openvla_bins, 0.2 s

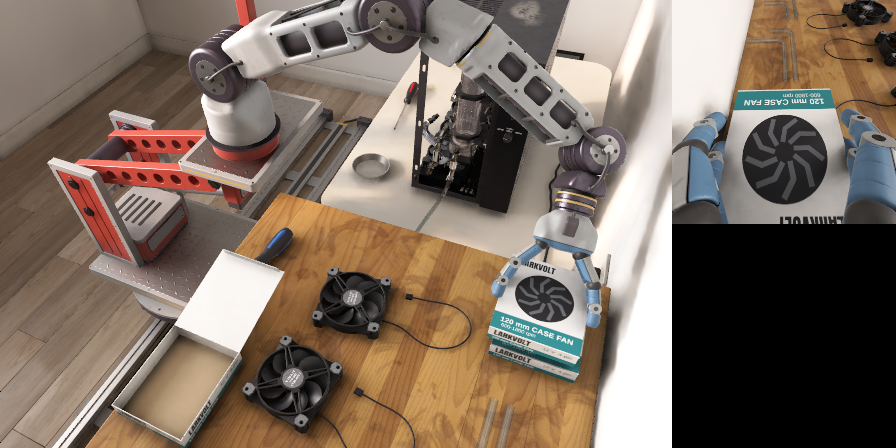R 334 126 835, -29 96 3, -90 -28 32, 126, tips 18 -71 146, 18 70 147, -18 74 145, -18 -74 146. Base. Camera 794, -5 -69 -72

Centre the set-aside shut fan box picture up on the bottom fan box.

133 137 131 128 128 128 255 128 128 128 128 128 128 128 127 128 128 129 128 128 128 128
